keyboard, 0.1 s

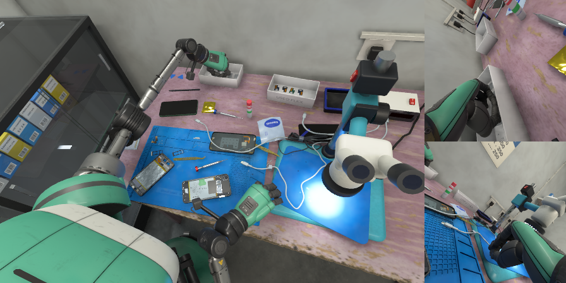R 60 645 216, 49 79 37, 56 -61 56, 0, tips 13 40 123, 21 48 125, 4 50 125, -12 51 122, -28 53 109. L -69 679 751, -1 93 37, -99 -6 12, 0, tips 17 -40 106, 20 -51 107, 7 -44 65, -11 -42 58, -22 -41 53. Camera 694, -13 84 52, 99 15 0

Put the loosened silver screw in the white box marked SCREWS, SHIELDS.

L> f1 w1
